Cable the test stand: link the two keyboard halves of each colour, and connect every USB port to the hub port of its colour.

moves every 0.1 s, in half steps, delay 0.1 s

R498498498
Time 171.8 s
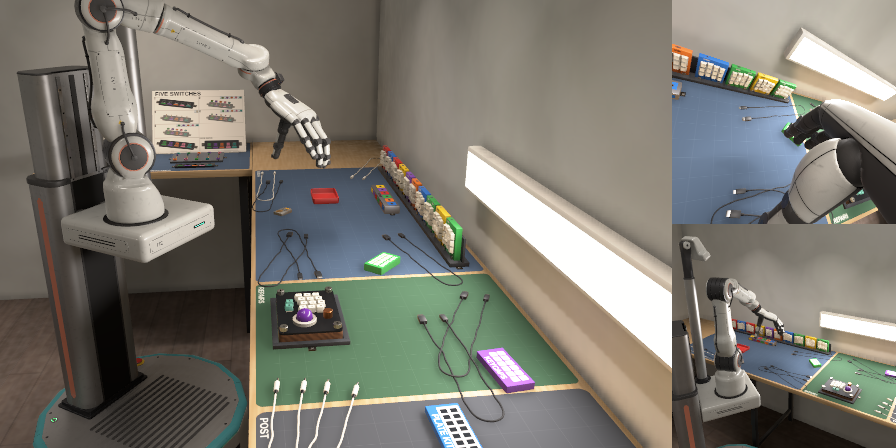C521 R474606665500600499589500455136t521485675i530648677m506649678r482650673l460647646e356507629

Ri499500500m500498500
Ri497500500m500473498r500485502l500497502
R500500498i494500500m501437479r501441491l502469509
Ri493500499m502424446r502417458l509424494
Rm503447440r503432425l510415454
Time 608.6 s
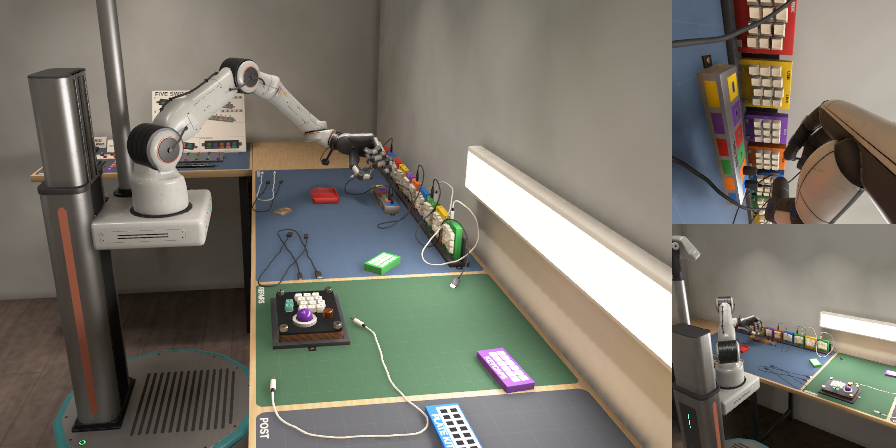C521 R536640740537551422593479531015t524540654i524593656m509562605r486557594l470555584e425555709

R455436475
R452442449504504503500
R455446427511510507500
R465458408517514510500
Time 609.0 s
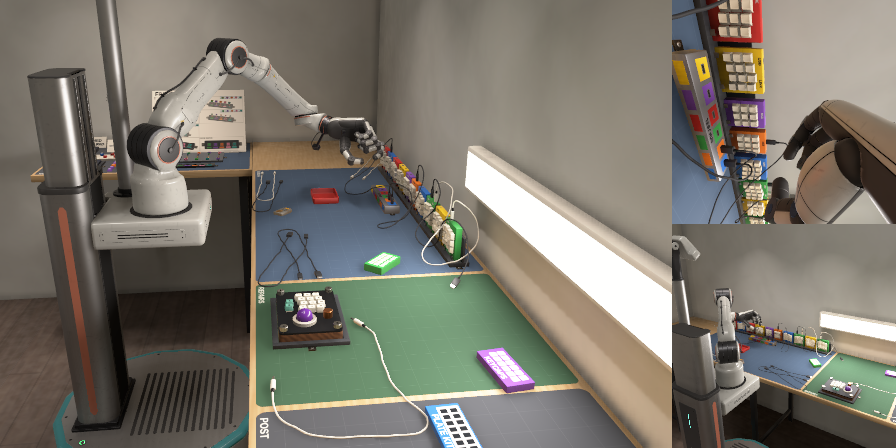C521 R527626733536553423593479529016t524540655i524593657m509562605r486557594l470555584e418540703

R475470398519516510500
R488480389521518509500
R495488390521518509500
R499494389521518509500
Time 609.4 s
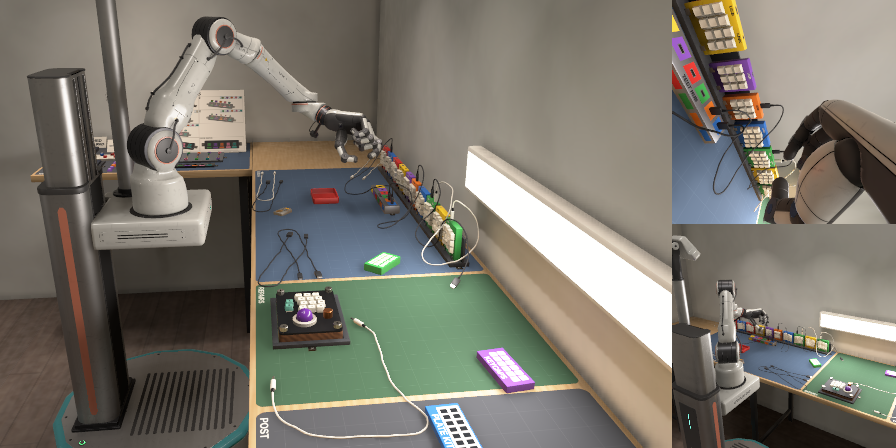C521 R522621711524567429597482516016t524540655i524593657m509562605r486557594l470555584e413525687

R503498389521516508500
R507500388521514506500
R507502390521514506500
R509506390523516505500
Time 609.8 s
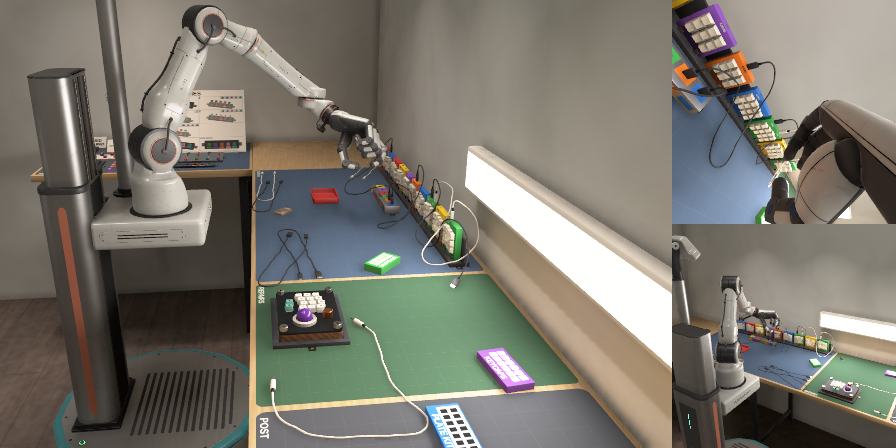C521 R522622688512578439599486502016t524540655i524593657m509562605r486557594l470555584e409518673

R513508392523514503500
R515510391520512502500
R515510389520514502500
R517512389520514500500
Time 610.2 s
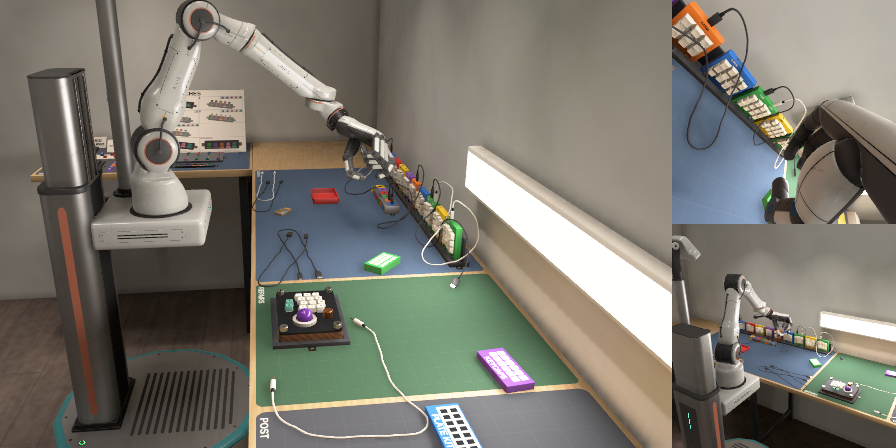C521 R525625665504588452599490490016t524540655i524593657m509562605r486557594l470555584e407514662

R519512393520512500500
R519514393522512499500
R521516393522512497500
R523518392520512498500
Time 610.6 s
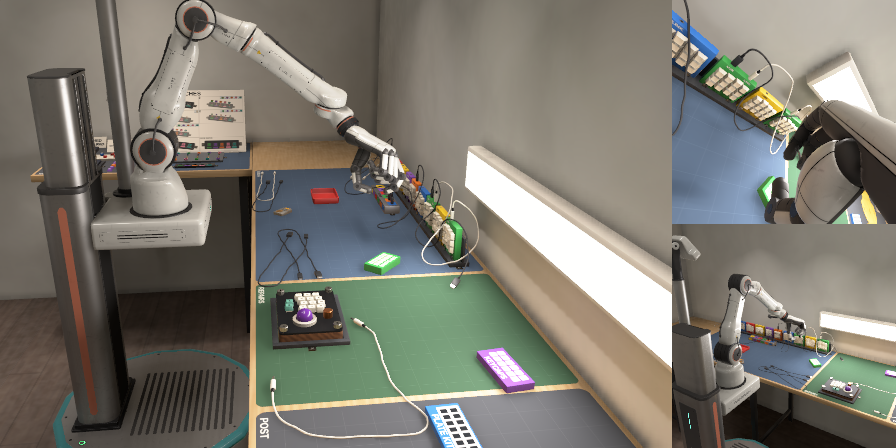C521 R529629642499595468598494479016t524540655i524593657m509562605r486557594l470555584e408513654

R523518394520512496500
R525518394520512496500
R527520394520512496500
R530520396519512494500
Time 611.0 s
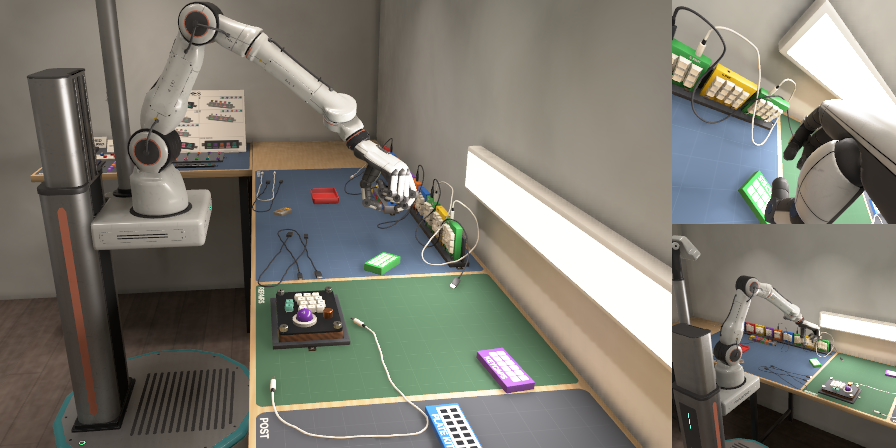C521 R534634620498599483595497469016t524540655i524593657m509562605r486557594l470555584e414515645

R532522395519512494500
R532522399517512492500
R532524401515512492500
R535528403517512492500
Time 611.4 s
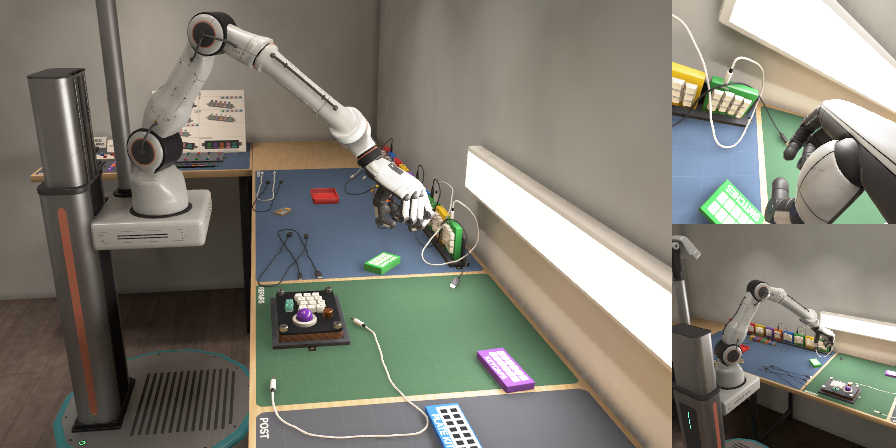C521 R541640598501600498592499460016t524540655i524593657m509562605r486557594l470555584e422521635

R539530405517510492500
R545534408517510492500
R550538413517510490500
R558542428511508491500
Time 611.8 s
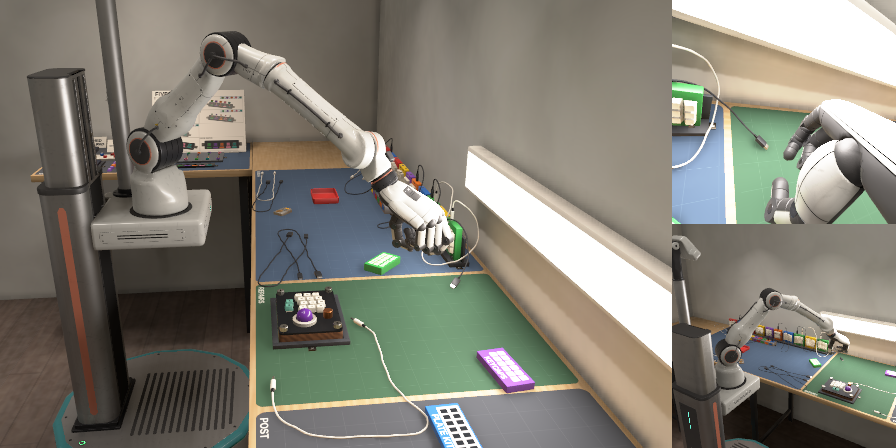C521 R551647578505599512588501453016t524540655i524593657m509562605r486557594l470555584e432532622

R563542442507506493500
R559538469
R547530490
R529516503
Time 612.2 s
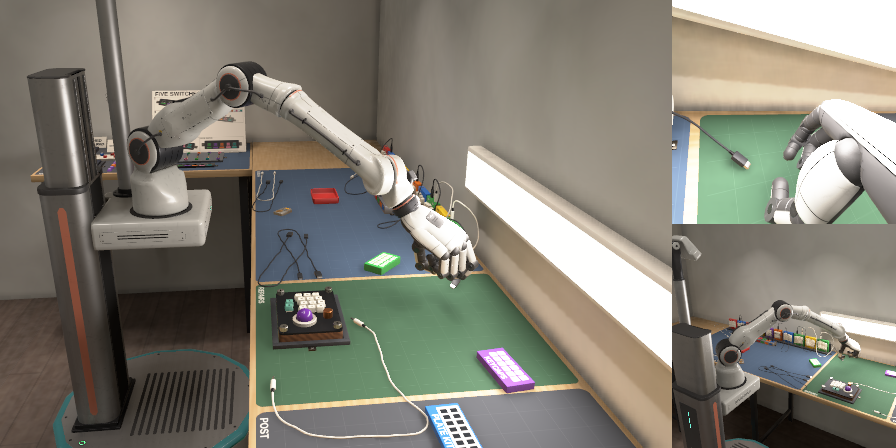C521 R563656567508598518587502450016t524540655i524593657m509562605r486557594l470555584e442549613

R511504507
hold
hold
hold
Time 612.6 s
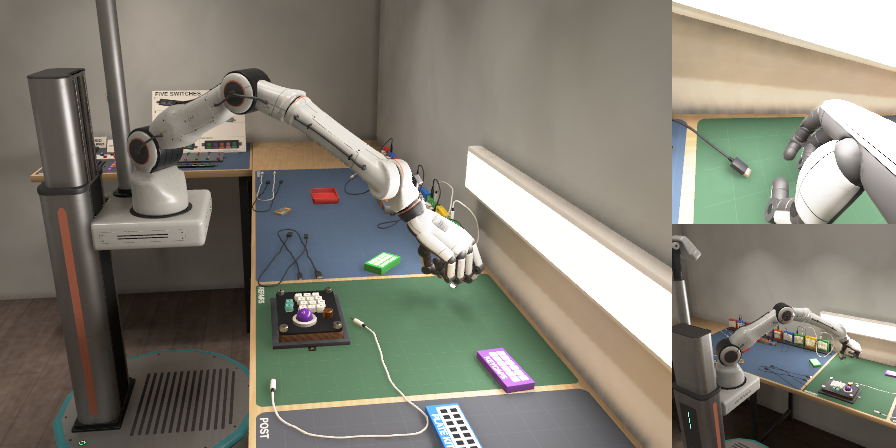C521 R566658567509598517587500450016t524540655i524593657m509562605r486557594l470555584e444553612

hold
R498498504
R501498506
R501498506
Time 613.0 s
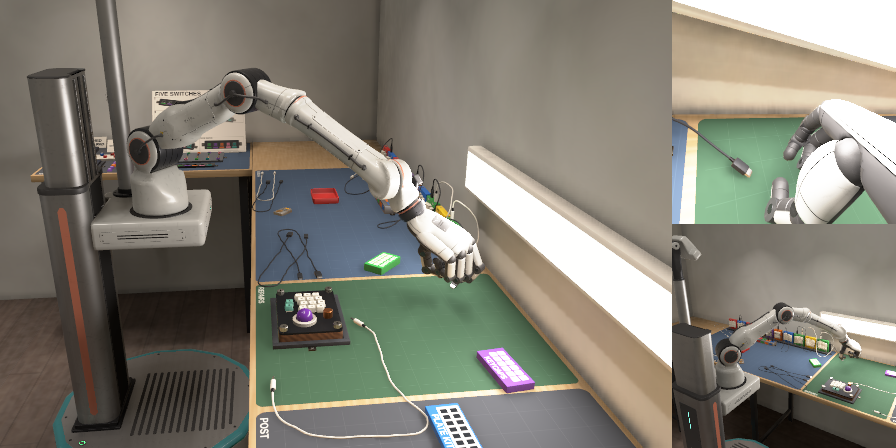C521 R566658567510598517587500450016t524540655i524593657m509562605r486557594l470555584e444553612

R498498504
hold
hold
R505500524502500500500t500501500i500499500
R514504547
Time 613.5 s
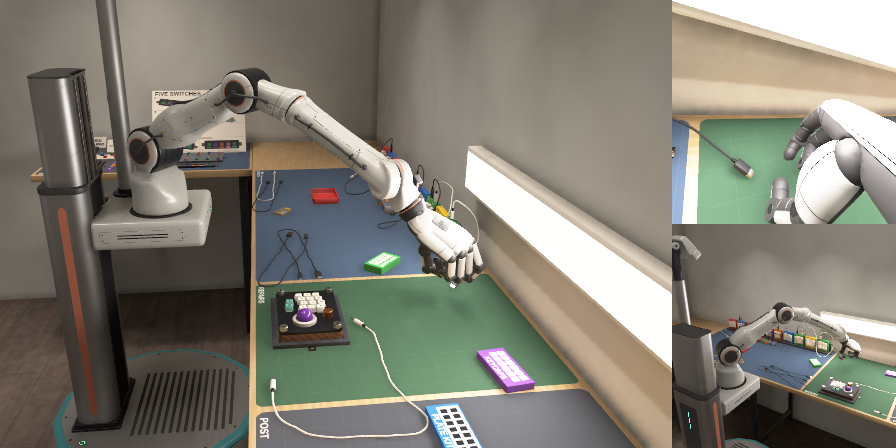C521 R566658568510598517587500450016t524540655i524593657m509562605r486557594l470555584e445553613

R519510556502498498500t500501500
R518516552504498498500
R513524537504500498500
R507528523
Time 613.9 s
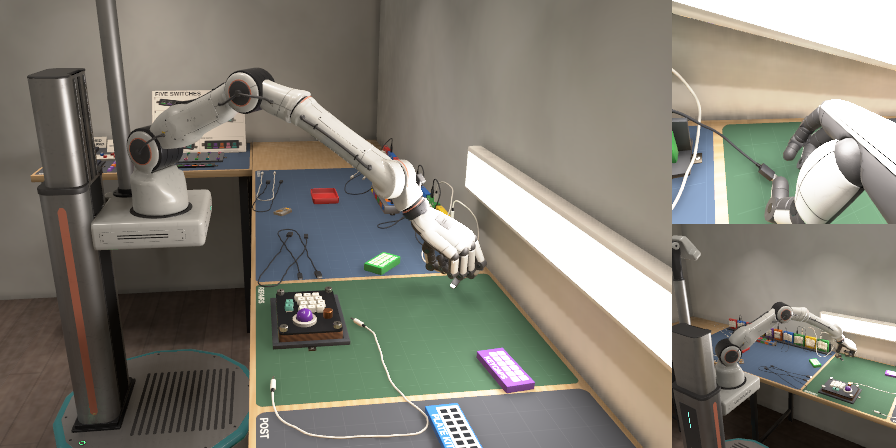C521 R570660578510598519587500451014t524541655i524592657m509562605r486557594l470555584e447553616

R501524512502500498500
R500518504
R498512500
R498506500
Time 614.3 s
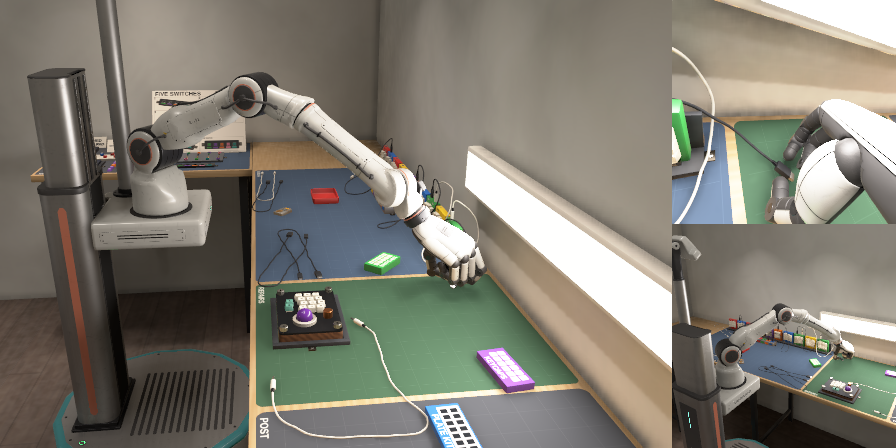C521 R572666581511597520587500451014t524541655i524592657m509562605r486557594l470555584e448556617

R498500500
hold
hold
hold
hold
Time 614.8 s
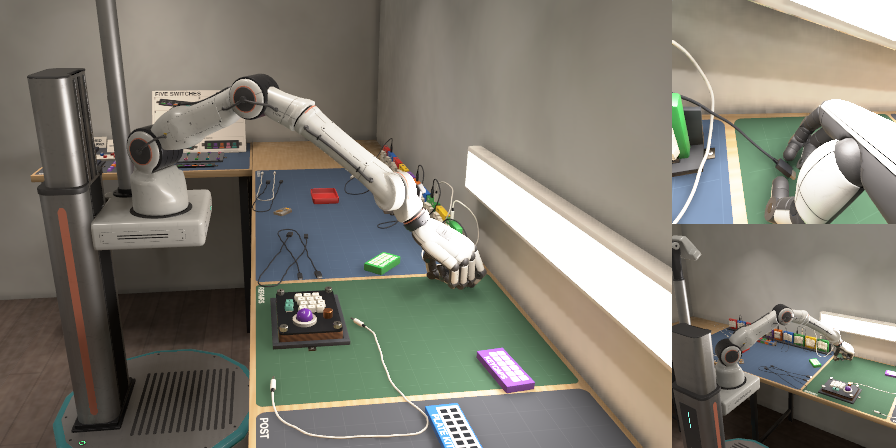C521 R572668581511597520587500451014t524541655i524592657m509562605r486557594l470555584e449557617

R498496500
R498496498
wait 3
Rt500504500i501495500
hold
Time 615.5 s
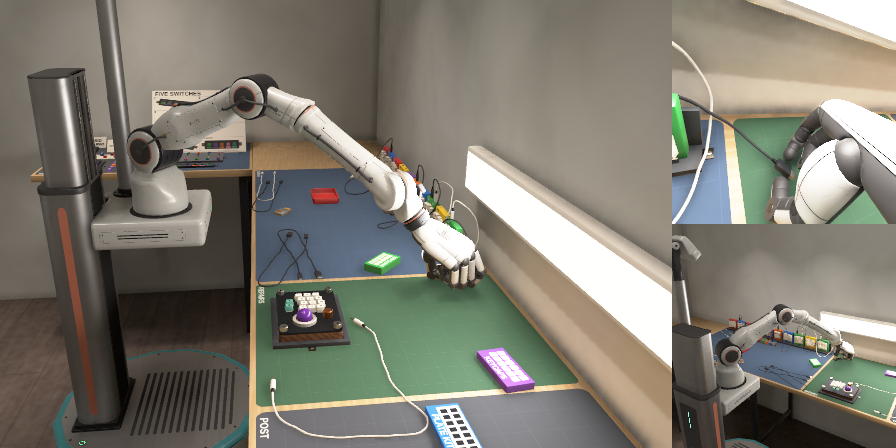C521 R572667581511597520587500451014t524541655i524592657m509562605r486557594l470555584e449557616

Rt500504500i501494500
Ri500494500
Rt500502500i500494500
Rt500503500i501494500
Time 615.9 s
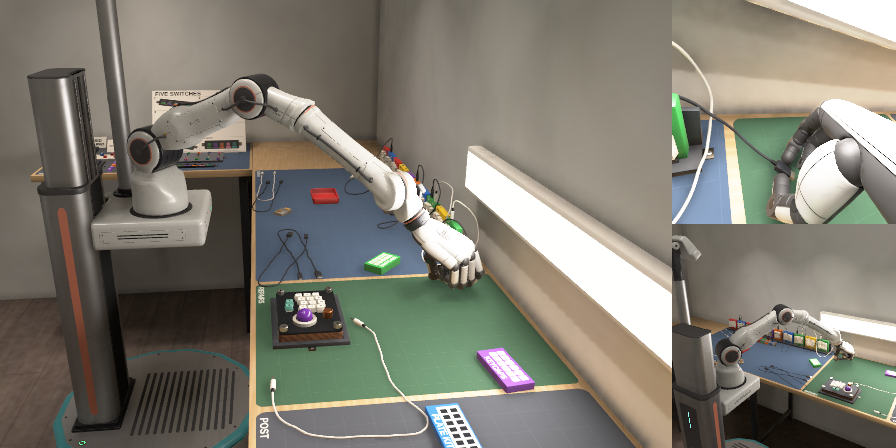C521 R572667581511597520587500451006t524546655i525584657m509562605r486557594l470555584e449557617

Rt500503500i501494500
Rt500504500i501494500
Rt500500499i500499499
Rt500503498i500497497m500500499r500500499l500500499
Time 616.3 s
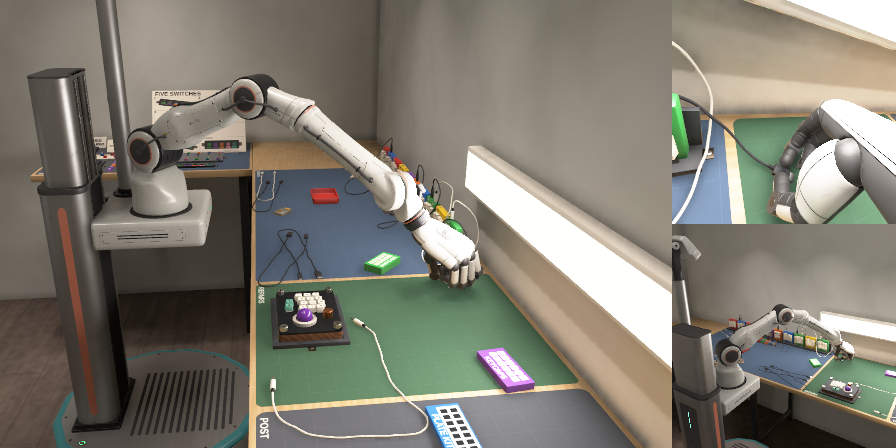C521 R572667581511597520587500451001t524548655i526579658m509562605r486557594l470555584e449557617

Rt501505497i501496496m500500496r500500496l501500496
Rm500500495
Rt501507498i501494498m500500495r500500496l501501496
Rt501507497i501493497m500500495r500500496l501501496
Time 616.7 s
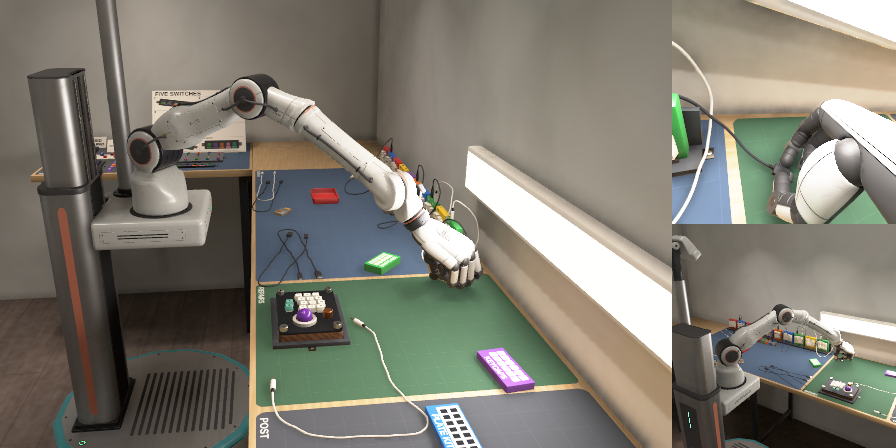C521 R572667581511597520587500451001t525548654i526579656m509562601r486557590l470556581e449557617

Rt501508497m500500496r500500496
Rm500500496r500501496l500501497
Rm500500496r500501496l500501497
R498494500t501510496i502490495m500501496
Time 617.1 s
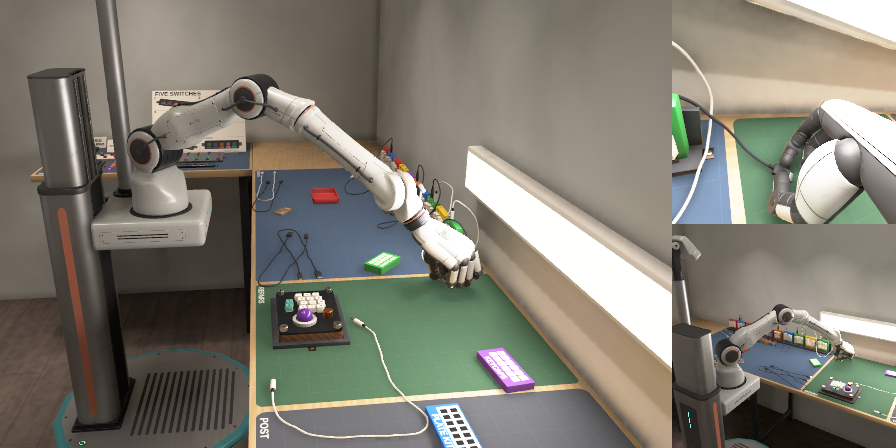C521 R572667581511597520587500451001t525548655i526579657m509562595r486557585l470557576e449557617

R498488500t501511496m500501498r499502498l500501499
R498480502t501512495i502489494m500501501r499502500
R498472502m500500502l500500501
R496466502t501513494i501488493
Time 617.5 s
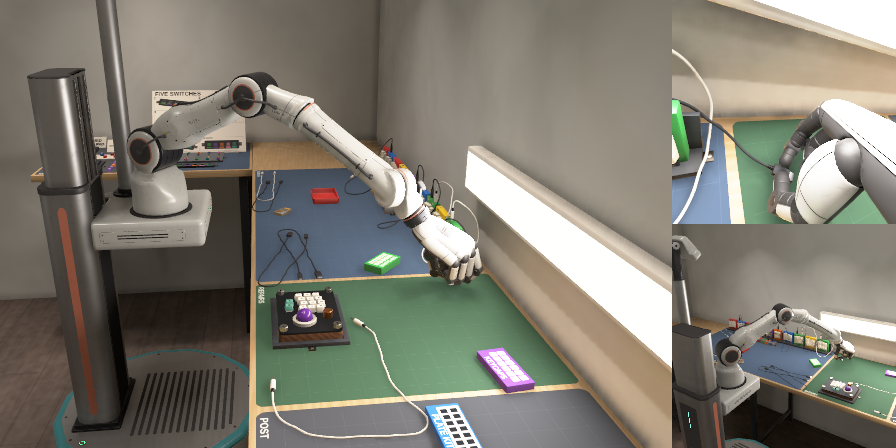C521 R572665581512597520587500451001t524548655i527579657m509563593r486559583l469558575e448555617

R492460501500500498500
R488450501t502514494i502487493
R482438504498500498500
R475426507498502498500t502515492i503486492m500500499r500500499
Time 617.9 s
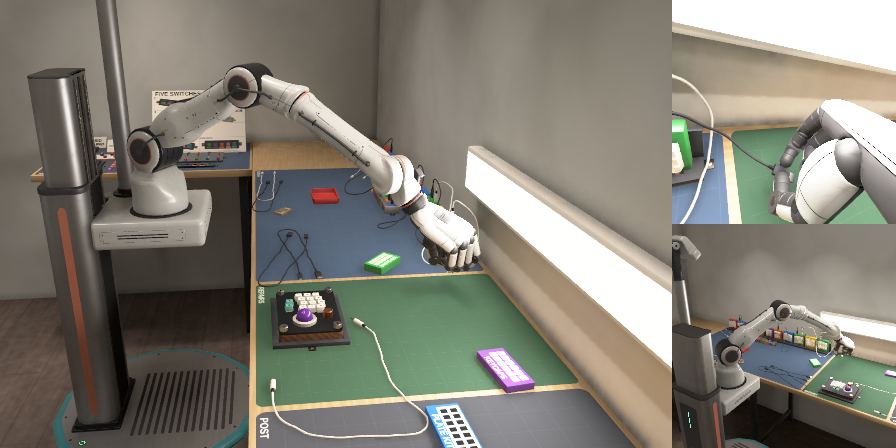C521 R570655581513597520587499450001t524548655i526579657m509563594r486560584l469558576e445550618

R465418512498506500500
R452422520498508502500t502516492i503485492l501500499
R441428527498510504500t502517492i502484491m500500499r500501499
R431442533497512506500
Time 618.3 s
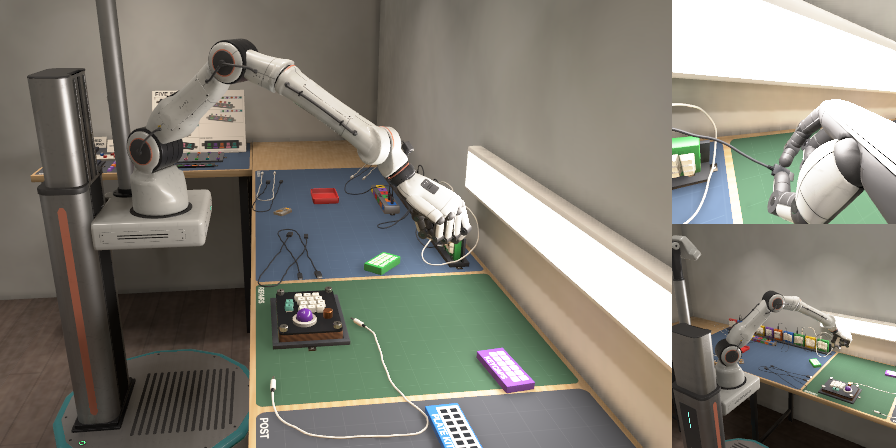C521 R562639584515597517584497446001t524548655i527579658m509563593r486559583l469558575e436536622

R424456535497514508500t503518491i504483490m500501498r500501498l500501499
R418472540497514510500
R417480542497514510500t503519490i504482489l500501499
R422488540497512508500
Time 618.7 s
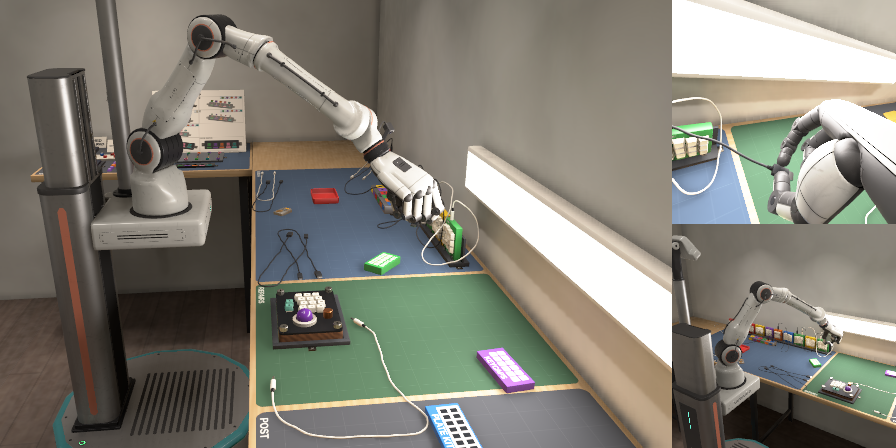C521 R546630591512598514578499437001t524549655i531578658m509564591r486560581l469559574e423523630

R433494532497510506500t504520490i501481488m500500499r500501499l500500499
R454498522497506506500
R479500511
hold
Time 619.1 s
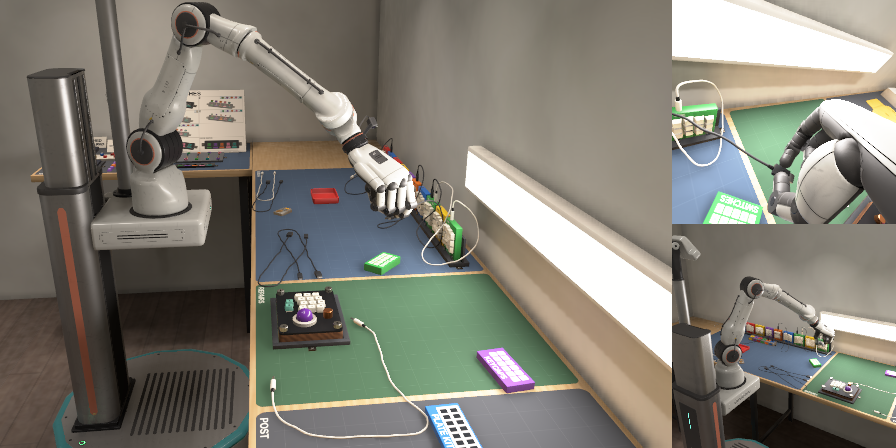C521 R534629597511599510573499432002t524548656i526579658m509564590r486561581l469559573e412516636

hold
Rt503522488m500500499r499500499l501501499
hold
hold
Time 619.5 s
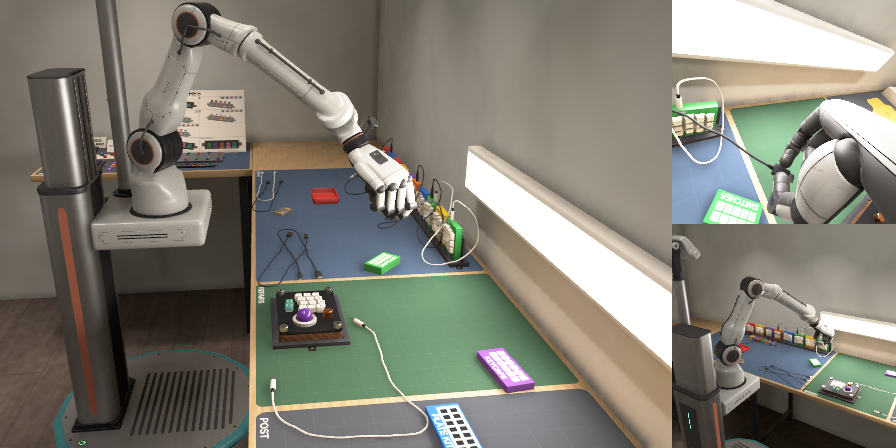C521 R534629597509599510574500432002t525548656i526579658m509564589r485561580l469560572e413516636

R498500500
hold
hold
hold
R478500521504500500500
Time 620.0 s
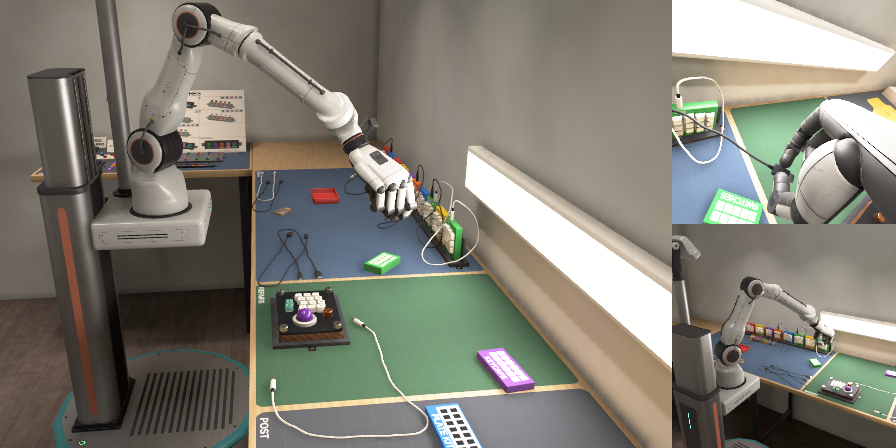C521 R534629597509599510574500432002t525548656i526579658m509564589r485561580l469560572e413516636

R459504541510498497500
R454508550519502490500
R459512547526508485500
R467514540526512483500
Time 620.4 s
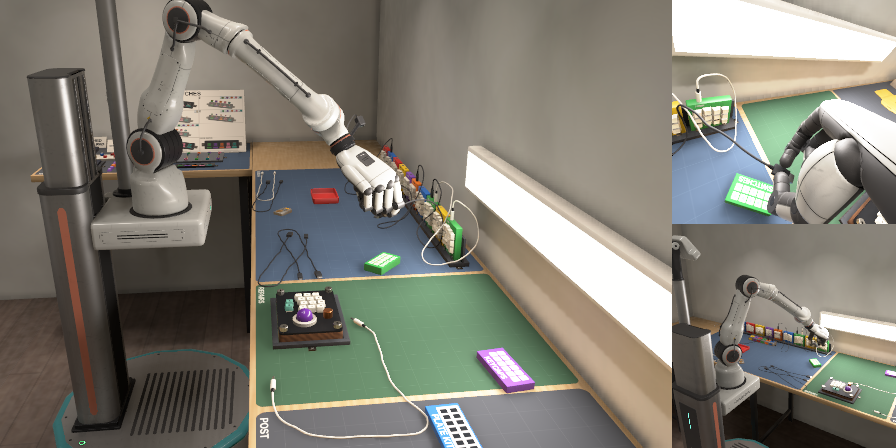C521 R527631606514597520573503432002t525548656i526579658m509564589r485561580l469560572e407513638

R472514534522512483500
R474516531518514486500
R472518538518518484500
R473516542516520484500
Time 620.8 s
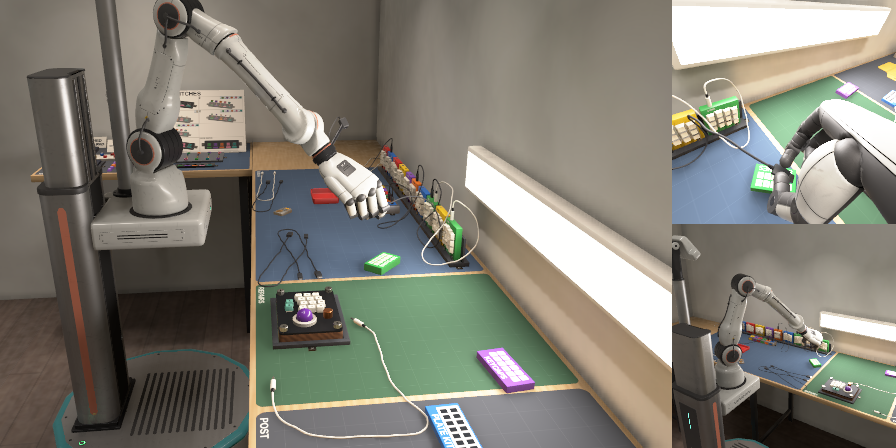C521 R521634614529590532566505425002t525548656i526579658m509564589r485561580l469560572e401511640

R478512535510516487500
R485510524503512494500
R486510520502512496500
R486510520502512496500
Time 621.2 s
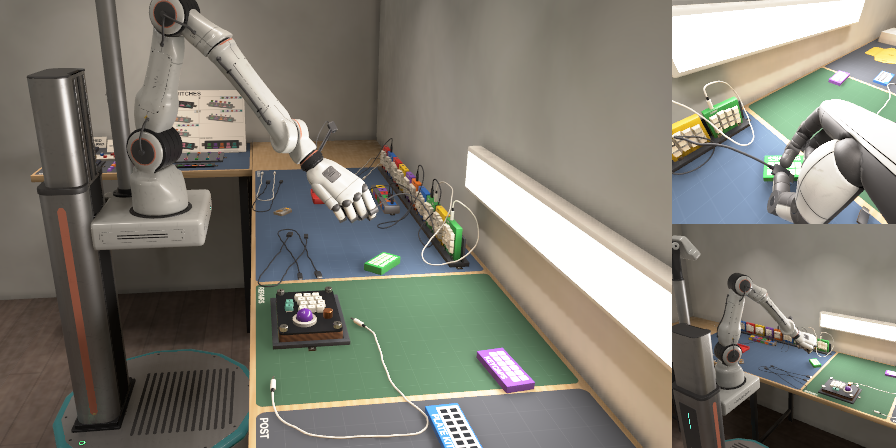C521 R518637621540585533558505418002t525548656i526579658m509564589r485561580l469560572e398510642

R485514522500514496500
R483516528498518498500
R478520533496520500500
R476522535494520503500
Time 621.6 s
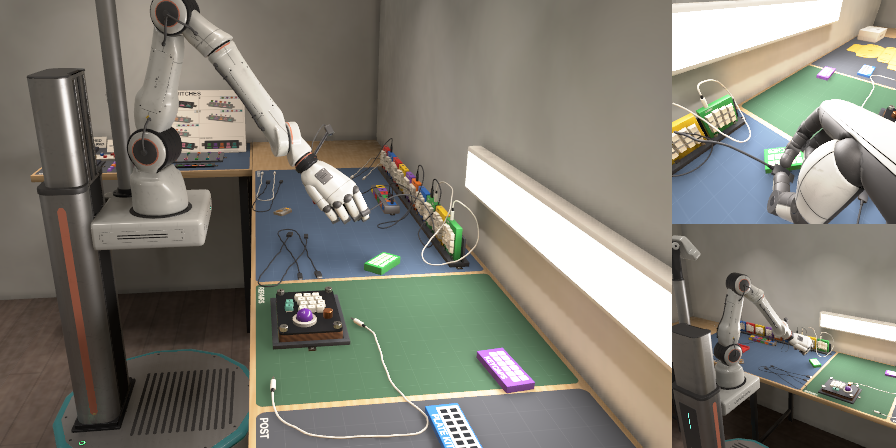C521 R515640626546584527547502412002t525548656i526579658m509564589r485561580l469560572e397510645

R478522535493520505500
R478524535491522509500
R478526535492524513500
R480526535492524519500
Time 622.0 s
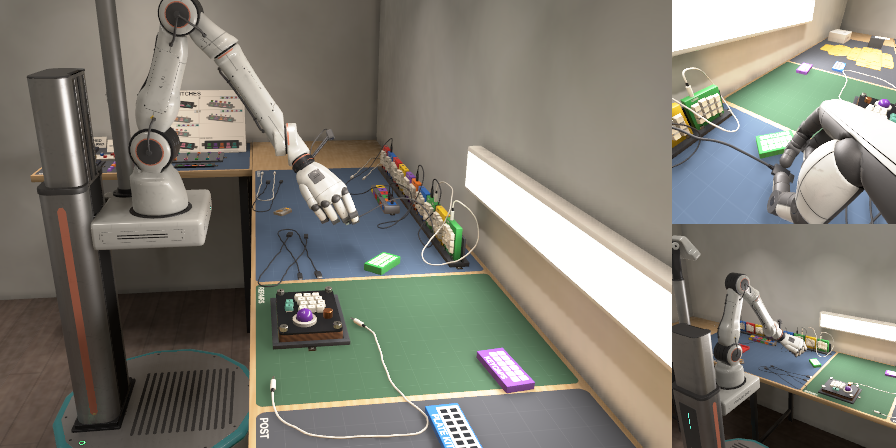C521 R510645633546588514532498405002t525548656i526579658m509564589r485561580l469560572e400510649

R480528535495526523500
R480530533497526525500
R482530530499526526500
R483532526503526526500
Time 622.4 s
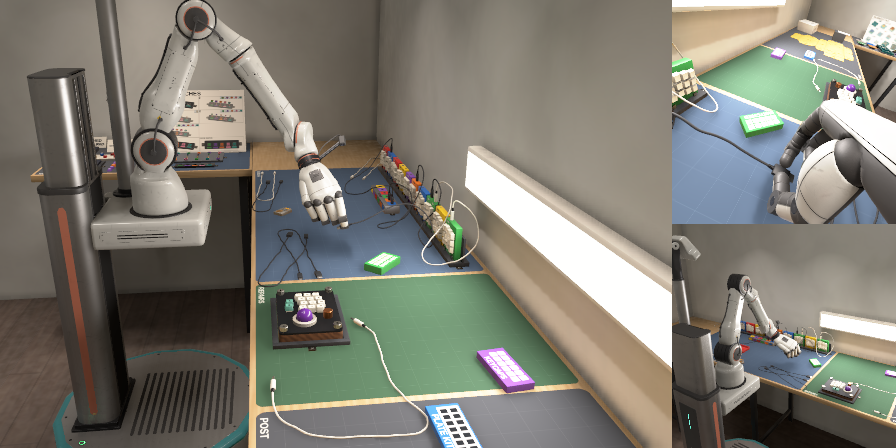C521 R505652640533594502513497401002t525548656i526579658m509564589r485561580l469560572e408513655

R483536524505526526500
R484538518505516522500
R485538510502504516500
R488538503501500508500
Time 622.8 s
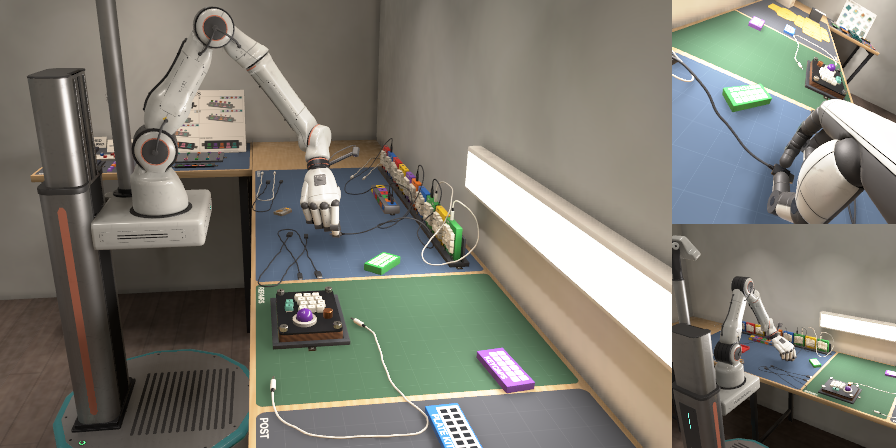C521 R500660645517599500499500400002t525548656i526579658m509564589r485561580l469560572e418518660

R494536501
R498528500500500500500
R500518498
R500508498
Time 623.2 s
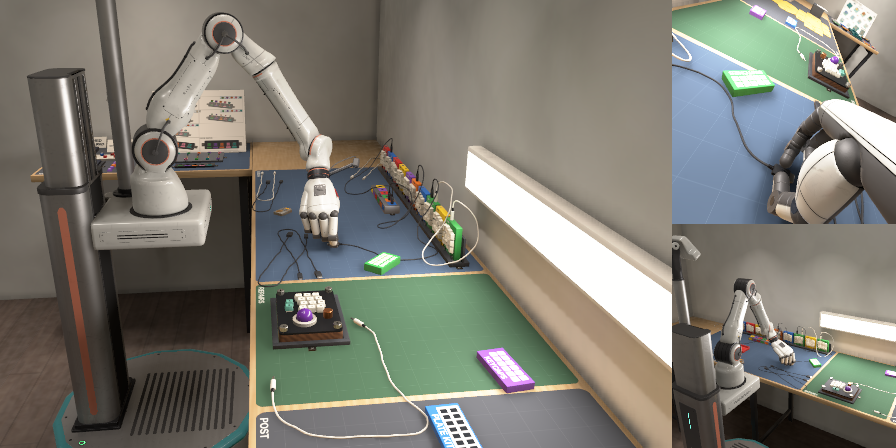C521 R499667645514599499499500400002t525548656i526579658m509564589r485561580l469560572e423522662

hold
hold
Rt501516492i503487493
Rt500505498i501496498l500499500
Rt500499500i500501500l500500501
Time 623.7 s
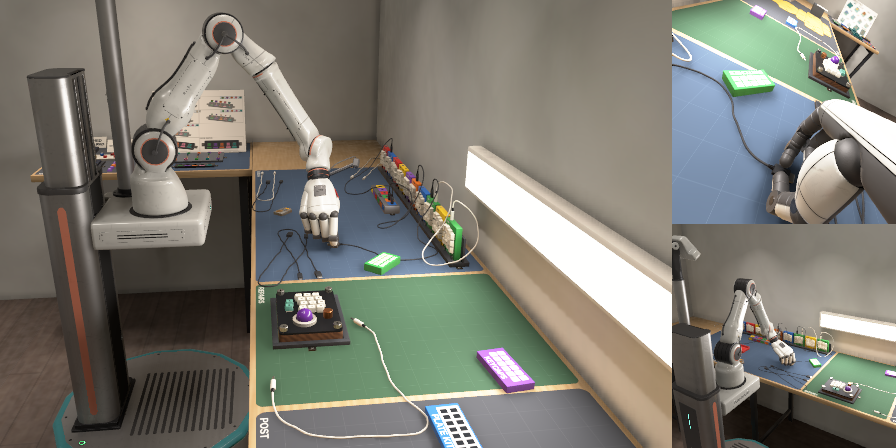C521 R499667645514599500499500400002t526548655i527579657m509564589r485561580l469560572e423522662

Rt500498501i499501500l500501500
Rt500497500i499502500l501501500
Rt500497500i499503500l501500500
Rt500493500i499509499m500499503r500499502l501499502
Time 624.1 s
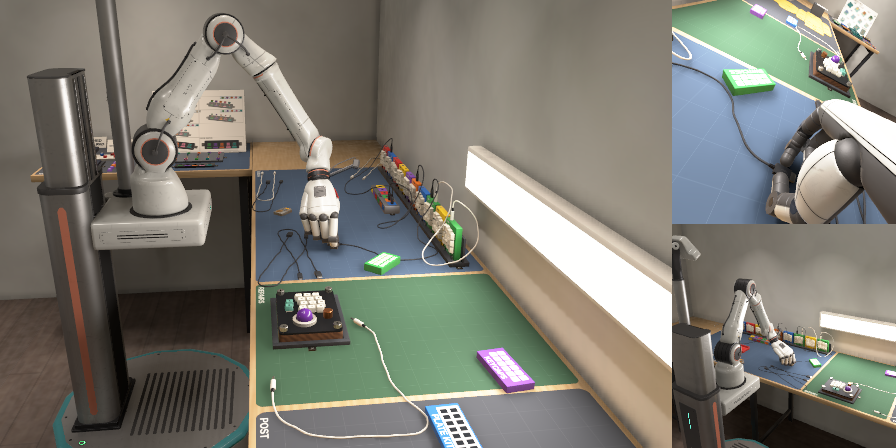C521 R499668645514599500499500400005t526546655i526580657m509564589r485561580l468560572e424522662

Rt499490501i498513499m500499508r501497505l501497506
Rt499491501i499511499m500498510r501495506l501498504
Rt498493500i499503500m499499510r500498508l501498507
Rt498496500i500499500m499500507l500500504
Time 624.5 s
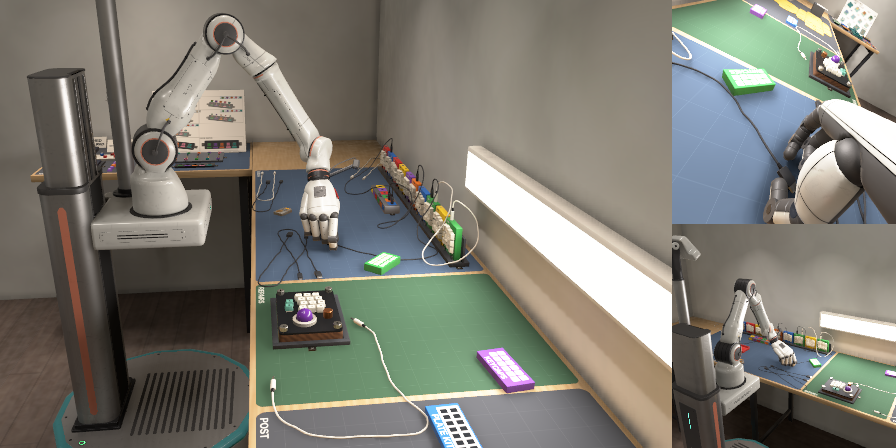C521 R499668645514599500499500400018t525538655i524593656m509562599r486557586l469557577e424522662

R498492500m500500505r500501505l500500504
R498482500t499500500r500500503l500500502
R500468500t500504500i500499500r500500503
R500466500t501506500i500499500l501499501
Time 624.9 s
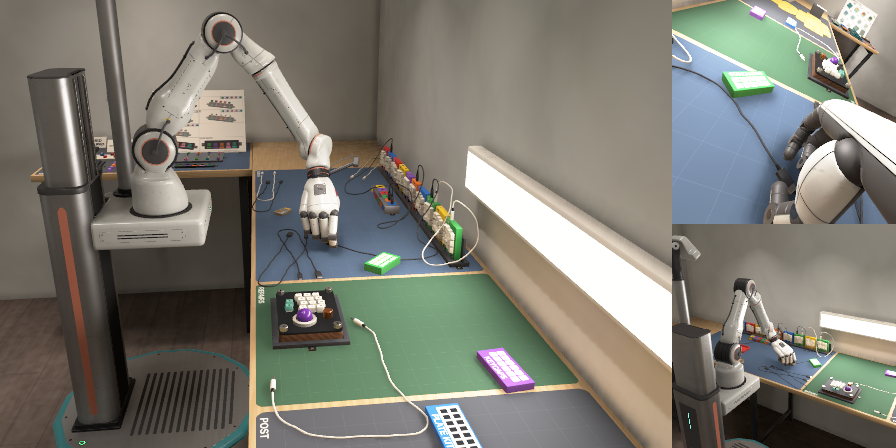C521 R498666645514599500499500400020t523535655i524592656m509561605r486557592l469557582e423522661

R498476498t501506500l501499501
R498492498r500500501l501499501
Rl501499501
hold
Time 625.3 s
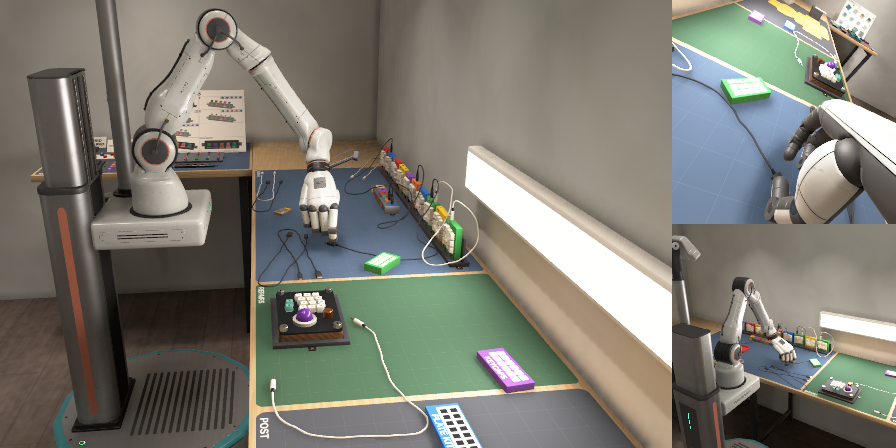C521 R499661645514599500499500400013t524542655i524592656m509561605r486557594l470556584e420520660

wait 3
R500500498
hold
hold
R498494498
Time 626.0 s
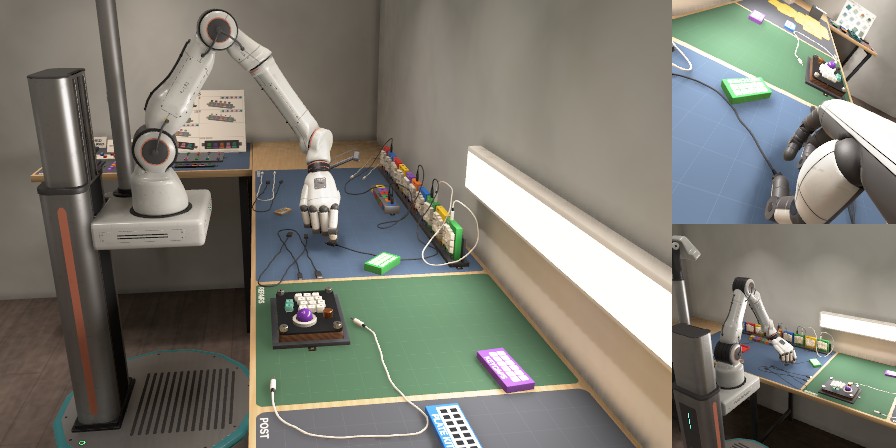C521 R499662645514599500499500400013t524542655i524592656m509561605r486557594l470555584e420520660

R498482498502496496500
R500470496505490493500
R499470494507480493500
R501476494509470493500
